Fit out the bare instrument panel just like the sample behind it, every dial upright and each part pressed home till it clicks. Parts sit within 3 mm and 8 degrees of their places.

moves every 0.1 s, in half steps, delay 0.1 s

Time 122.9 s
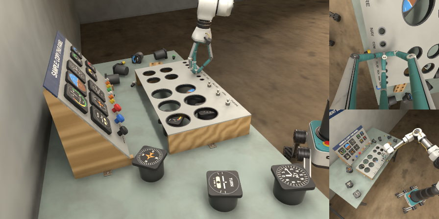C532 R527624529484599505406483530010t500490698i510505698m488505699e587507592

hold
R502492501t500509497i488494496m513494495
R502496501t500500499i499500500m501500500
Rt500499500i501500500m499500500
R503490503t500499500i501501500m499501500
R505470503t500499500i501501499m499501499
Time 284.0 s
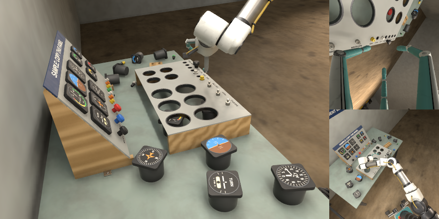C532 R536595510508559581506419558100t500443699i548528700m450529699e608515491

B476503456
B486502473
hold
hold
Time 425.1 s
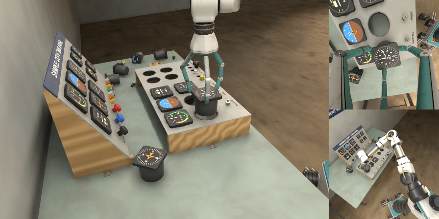C532 R526607444500600500588500452090t500451699i545527699m455527699e567485513

R504494501
hold
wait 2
R502506501t500532494i457473489m542473489
R502518501t500542490i446467482m554466482
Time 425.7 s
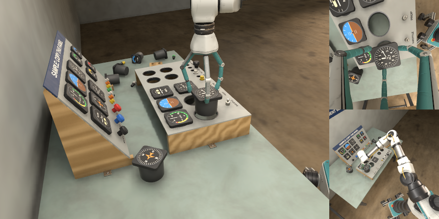C532 R526607444500600500588500452090t500451699i545527699m455527699e567485513

R504528501t500543489i444466481m555465481
R504534501t500544489m556465481
R504542501t500543490i445465481
R504552501
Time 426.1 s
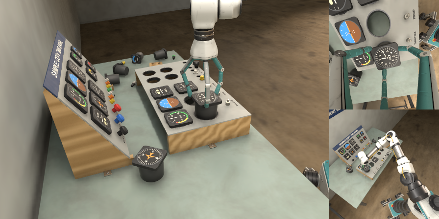C532 R526613444500600500588500452089t500452698i544527699m455527699e566488510

R502558501i445464481
R502558501t500533494i457472489m543473489
R504542501t500511499i485490499m515490499
Rt500499500i500501500m499500500
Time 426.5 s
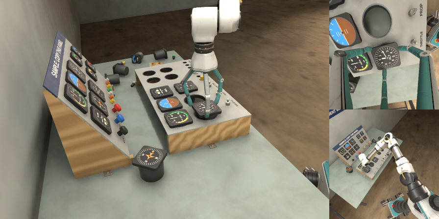C532 R526623444500600501588500452090t500451698i545527699m455528699e564492507

Rt500499500i501501500m499501500
Rt500499500i501501500m499501500
Rt500499500i501501500m499501500
Rt500499500
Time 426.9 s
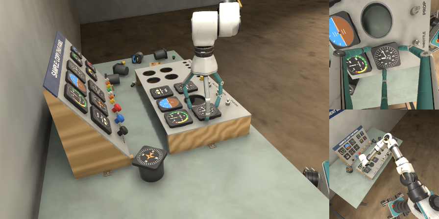C532 R526623444500600500588500452096t500448698i547529699m452529699e563492506

hold
R502496501i499500500m501500500
R502494501i499499500m501499500
Rt500504501i499497500m502497500
Rt500506501i494494500m506495500
Rt500501501i490493500m500499500
Rt500516498i480488498m520488498
R502496501t500535493i460476491m542475491
Rt500549487i444467481m558466481
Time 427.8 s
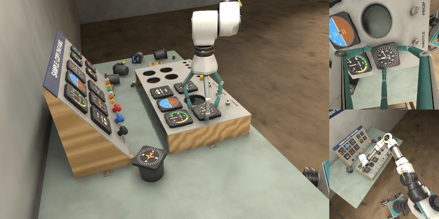C532 R526623444500600500588500452091t500450699i544527700m454527699e563492507

Rt500547488i445466481
Ri445464480m556464480
R504498501t500545489
R504508501m556463481
R504520501
R504532501
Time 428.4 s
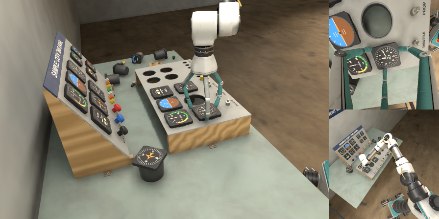C532 R526623444500600500588500452089t500452698i544528699m456529699e563492506

R504540501
R504542501i445465481m555465481
R504536501
R504524501
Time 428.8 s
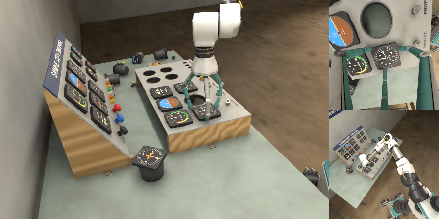C532 R526624444499600500588501452088t500451698i543528699m456528699e563493505

R504510501
R504496501
R504484501
R504484501
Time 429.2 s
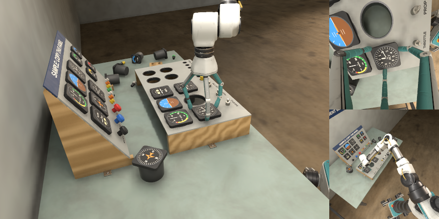C532 R526624444500600500588500452088t500451698i543528699m456528699e563493506

hold
hold
hold
R501490502t500524497i471481495m529481495
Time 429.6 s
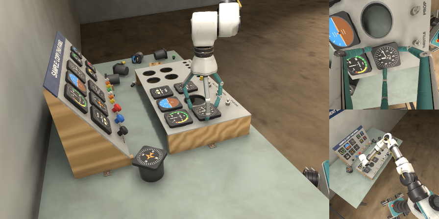C532 R526624444500600500588500452088t500451698i543528699m456528699e563492506

R501494502t500501500i500500501m500500501
Rt500499500i501500500m499500500
R501490502t500498500i500500499m499500500
R502472501t500498500i500500499m499500499e502502508
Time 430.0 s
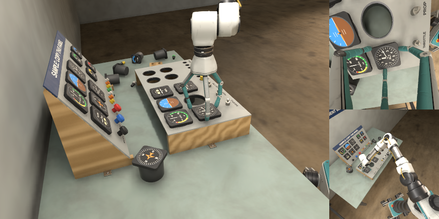C532 R525623444500600500588500452094t500450698i546530700m454530700e563492506

R503450503
R505436503t500492500i505502500m495502500
R505438503t500487501i511504501m490504501
R502454501t500489501i509503501m491503501
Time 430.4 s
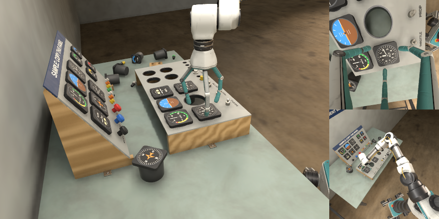C532 R525616445500600500588500452102t500443699i549531699m451531699e565489510

Ri505501500m496500500
hold
Rm500499500
Ri500499500
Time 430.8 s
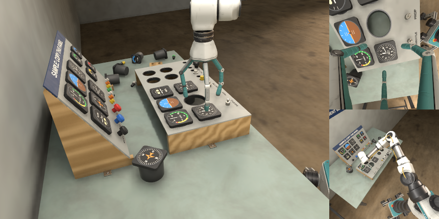C532 R525612445500600500588500452117t500435699i556533700m444532700e566488511

hold
B502496500
B510487500
B520474499
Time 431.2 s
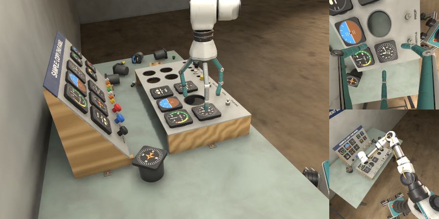C532 R524611444499600500588501452117t500435699i556532700m444532700e563488510

B527464499
B529460499
B527463499
B520473499
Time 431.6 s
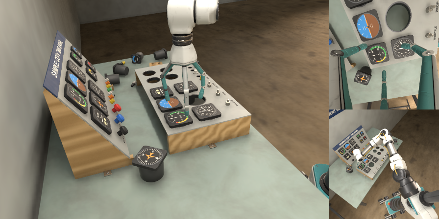C532 R503613439500600500588500452117t500435699i556532700m444532700e545488504

R513490500 B510488500
hold
hold
hold
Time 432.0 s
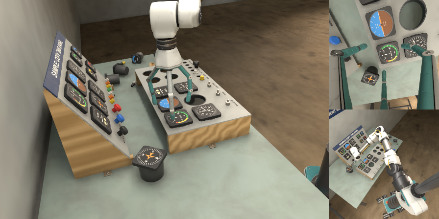C532 R500612437500600500588500452117t500435699i556532700m444532700e542487504

hold
hold
hold
hold
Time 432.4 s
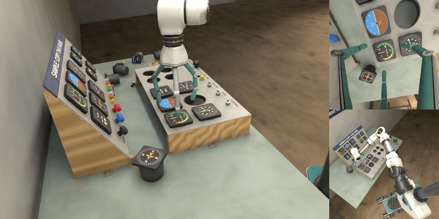C532 R501612437500600500588500452117t500435699i556532700m444532700e541488503

hold
hold
hold
R488498468500516500500
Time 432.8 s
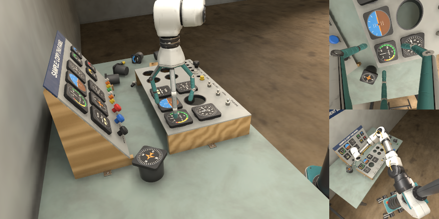C532 R500612437500600500588500452117t500435699i556532700m444532700e541488504

R469504438500532500500
R458508414500542500500
R455510409500544500500
R455508411500546500500
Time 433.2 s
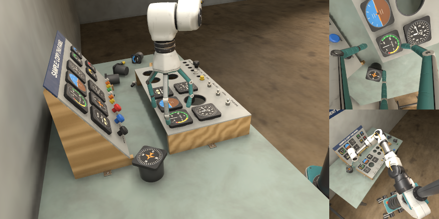C532 R495613426500600500577500436116t500435699i556532700m444532700e537495495

R456506413499546502500
R459506416499544502500
R459504418499540502500
R462506421500540500500
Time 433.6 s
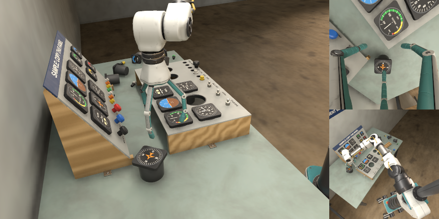C532 R487615412500600500559500419117t500435699i556532700m444532700e534505483

R462506421500540500500
R467516430501536502500
R472524441501530502500
R483524463501520502500
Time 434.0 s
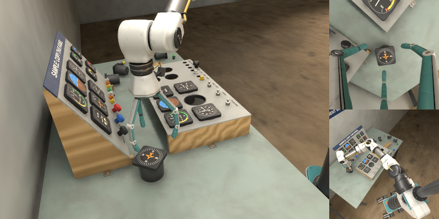C532 R481618400500600500541500409117t500435699i556532700m444532700e533513470

R490516480499512502500
R498506492
R501500498
hold
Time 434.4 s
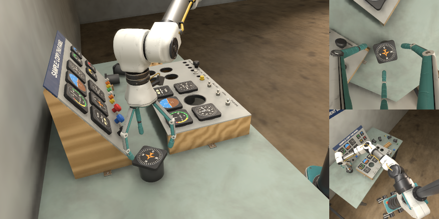C532 R479620397500600500536500407117t500435699i556532700m444532700e533516467

R502498499500500500500
hold
hold
hold
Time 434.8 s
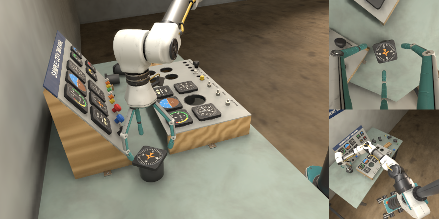C532 R479620397500600500536500407117t500435699i556532700m444532700e533516466

R505514503
R506534500
R507550502e505522474
R504550501t500503500i498499500m502499500
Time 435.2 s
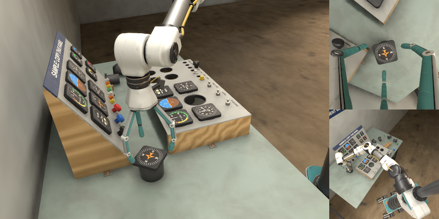C532 R479625397500600500536500407117t500435699i556532700m444532700e534518465

R504536501t500509500i493496500m507496500
R502520501t500512500i490494500m510494500
Rt500512500i490494500m510494500
Rt500512500i490494500m510494500
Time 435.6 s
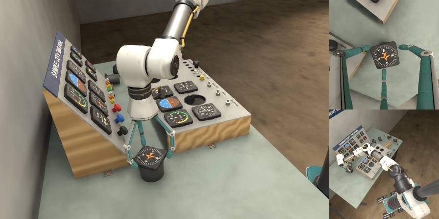C532 R479630397500600500536500407094t500447699i546527700m454527700e534519463

R504498501t500501500i496498500m500499500
Rt500510499i486492499m514491499
Rt500521497i473483495m528483495
R503492503t500530495i463477492m538477491
R507462508500502500500
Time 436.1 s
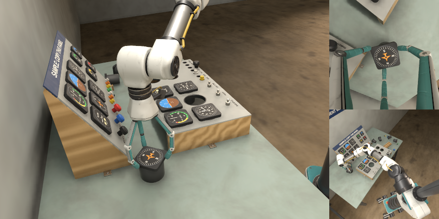C532 R479630397500600500536500407090t500449699i544526699m456527700e534519463

R511424516500508500500m536476492
R522382533498516501500
R534358552498526501500
R547358576500534500500
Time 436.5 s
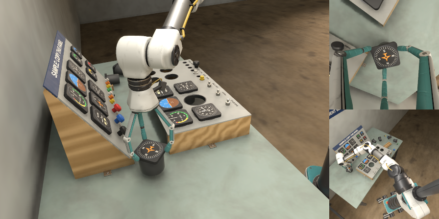C532 R481619400500600500531500405089t500450699i544527699m456527700e533511473

R556370590500540500500
R561402595499540498500
R562434597499538498500
R559462593499536498500
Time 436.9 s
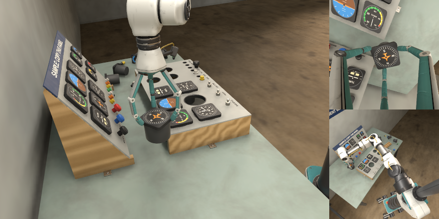C532 R489600413499600500510500401089t500449699i544527699m456527700e536497492

R559480595501534498500e534446580
R565490608501538498500e541444584
R573494620499540498500
R572496618500540500500
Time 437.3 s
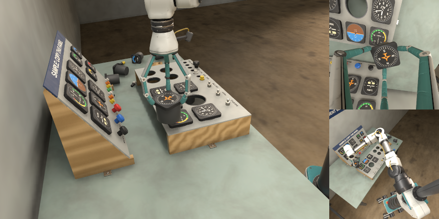C532 R498597430500600500490500401089t500449699i544527699m456527700e543486506

R568496609500538500500
R562496598500534500500i465476492m535475492
R560500597499532498500
R566510610499532498500e556454555
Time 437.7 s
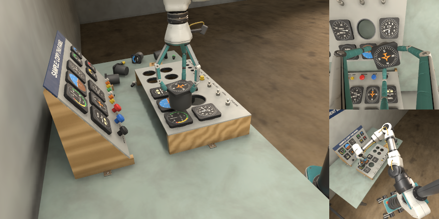C532 R509598447499600500469500405089t500449699i544526699m456527700e552476517

R572520616499530498500e557458552
R564534604500524500500e542474538
R550542579
R533536547500508500500
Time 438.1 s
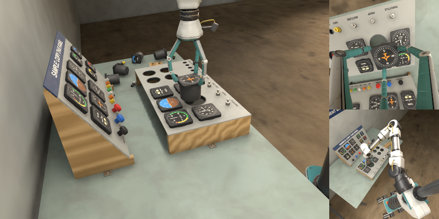C532 R519602465499600500454499411089t500449699i543526699m455526700e560470525

R517522524
R509508510
hold
Ri466476492
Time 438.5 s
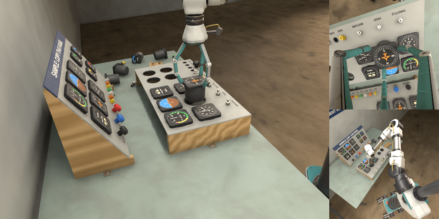C532 R521606470500600500452499412089t500449699i543526699m455526700e560469526

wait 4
R501496498
hold
Ri467475492
hold
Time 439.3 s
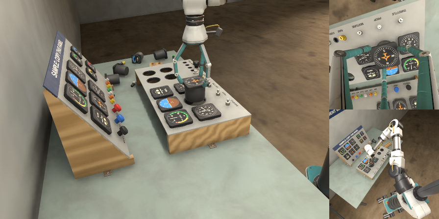C532 R521606470500600500452500412089t500449699i544526699m456526700e560470525

hold
R504508499t500543491i451467484m550467484
R504522499499498502500t500546489i447465481m553465481
R504538499t500547489i446465480m554464480
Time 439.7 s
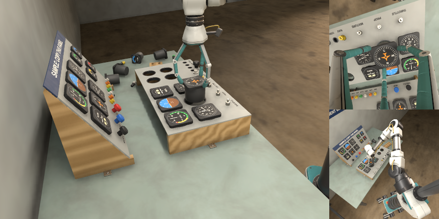C532 R521608469500600499453499412089t500449699i544525699m457526700e559470525

R504548499501500502500
R504558499501500502500i446464480
R504564499m554463480
R504564499
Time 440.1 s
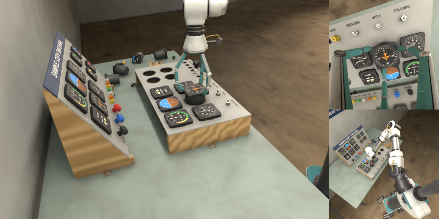C532 R521617469499600500453499412088t500449699i544526699m456526700e555474521

R504558499e470542476
R504552499e475540480
R504544499
R504538501i445468481m556468481
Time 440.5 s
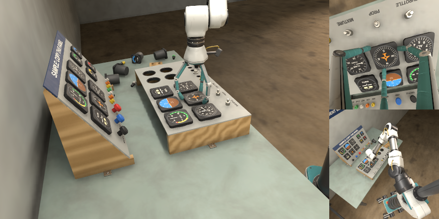C532 R521624469498600499453498412088t500448698i543525698m456525699e552479519

hold
R504520501
R504506499
R504494499
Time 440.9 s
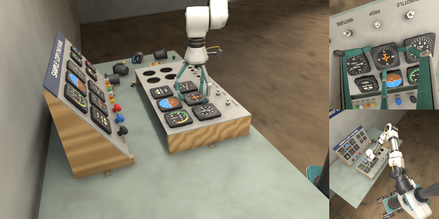C532 R521625469498600499453498412088t500449698i542527698m456527699e552479519

R504482499
R504482499
hold
hold
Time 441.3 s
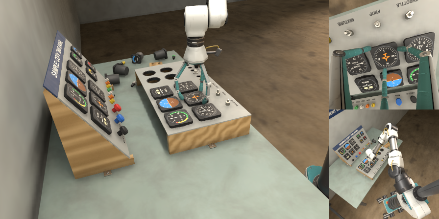C532 R521624470499600499453499412088t500449698i542526699m457527699e552478519

hold
R503490497t500535494i457474489m543473489
R505494496t500512499i485491498m515491498
Rt500499500i500501500m499500500
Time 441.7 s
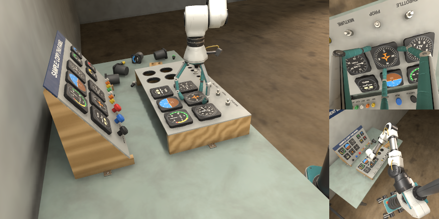C532 R521624469499600499453499412089t500448698i543526699m456527700e553478519

R505490496500498500500
R506474492502488499500t500500499i501501500m500501500
R507460488502478499500t500501500
R509460481502468499500t500497500i504502500m497502500
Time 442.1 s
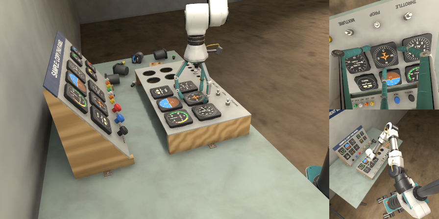C532 R521621468498600500457499409092t500447698i544528699m455528700e553476520

R510470476500460500500t500498501i503501500m498500500
R509480472500452500500t500495501i506502500m495501500e493502492
R507486469502444499500t500499501i503500500m498500500e488506487
R509488466502442499500t500497501i504501500m497501500e488506489
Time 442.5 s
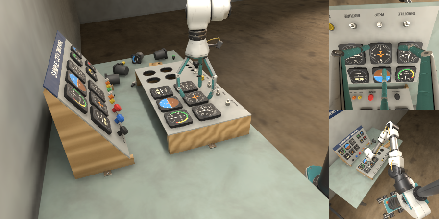C532 R522617464499600499481499402102t500442699i549529699m451529700e553475519

R509488466502442499500
R507488469500446500500t500497500i503501500m497501500
R508488471500450500500t500498500
R507488469500446500500m498501500
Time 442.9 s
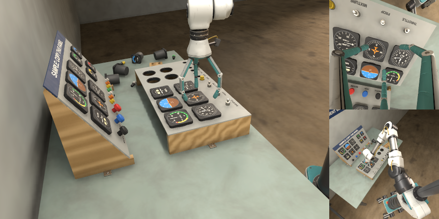C532 R523615459499600500513500401107t500439699i552530699m448530700e552475517

R509488468502442499500t500499500i502501500m498501500
R509488468502442499500t500499500
R510488470500448500500t500498500
R510488470500448500500e491510490
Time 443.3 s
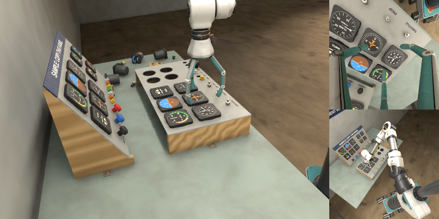C532 R524613454499600500543500410111t500438699i554531699m446531700e550475515

R509488468500446500500t500498500i502501500m498501500e491510492
R509488466500442500500t500499500e488514489
R507488467500442500500t500499500
R507488469500446500500
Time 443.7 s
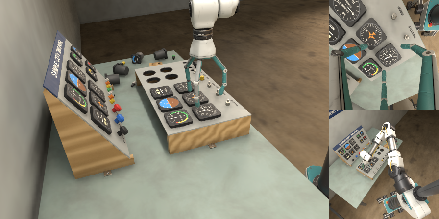C532 R525612449500600500569500427114t500436699i555532699m445532700e549476514

R509494472500452500500t500499500i501501500m499501500
R508504477500458500500
R507514481500466500500
R504514486500476500500
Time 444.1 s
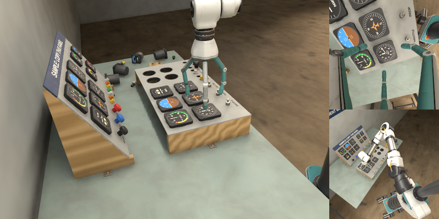C532 R526612445500600500585500447116t500436699i556532699m444532700e547478511

R503510491500486500500
hold
R504502499501496502500
hold
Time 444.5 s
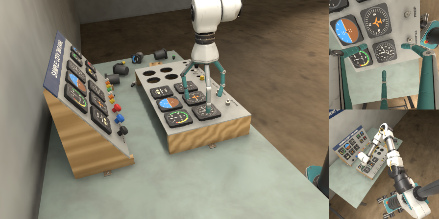C532 R526614444500600500588500453116t500436699i556532699m444532700e546479510

hold
R502498501500500500500
hold
hold
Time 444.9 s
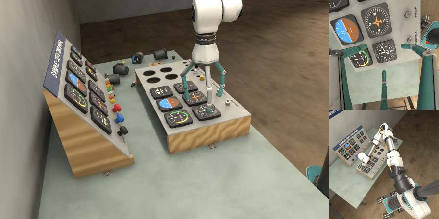C532 R527614444500600500588500453116t500436699i556532699m444532700e546479510

hold
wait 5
R502518501t500506500i495497500m504497500
R503538503t500511500i490494500m509494500
R503552503500502500500t500512500i489493500m510494500
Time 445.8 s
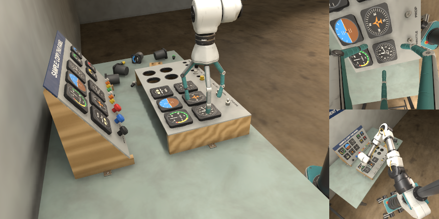C532 R526616444500600500588500453104t500442699i551529699m449529700e545480509

R502552501t500512500i489494500m510494500
R502536499t500512500i490494500m510494500
R504522499t500504500i494497500m506497500
Rt500519497i475486496m524486496
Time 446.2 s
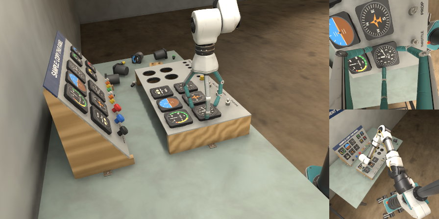C532 R526622444499600500588500452083t500453699i542524699m458524699e543483506

Rt500536492i455474487m545474487
Rt500548487i443467479m557468479
hold
Rt500547487
